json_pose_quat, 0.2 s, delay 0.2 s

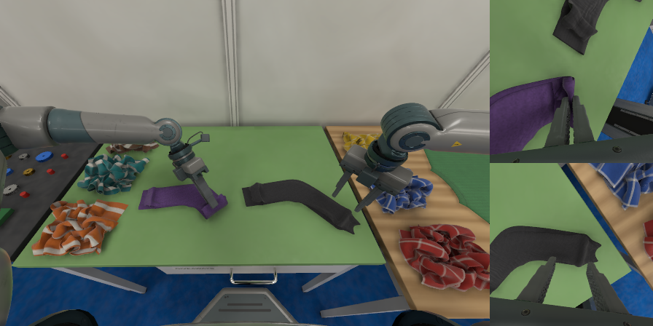R 406 -299 907, 1 0 -100, -70 -71 -1, 57. L 429 106 846, -37 -40 -84, -58 -61 54, 7. Base. Head 0 48. Camera 134 -1 1371, 67 0 -75, 0 -100 0
{"right": {"position": [0.406, -0.299, 0.907], "rotation": [0.002, -0.925, 0.380, -0.002], "gripper": 0.057}, "left": {"position": [0.429, 0.106, 0.846], "rotation": [0.265, 0.891, -0.355, -0.103], "gripper": 0.007}, "base": [0.000, 0.000, 0.000], "head": [0.001, 0.838]}

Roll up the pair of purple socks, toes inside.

{"left": {"position": [0.439, 0.118, 0.834], "rotation": [0.360, 0.859, -0.335, -0.141], "gripper": 0.006}}
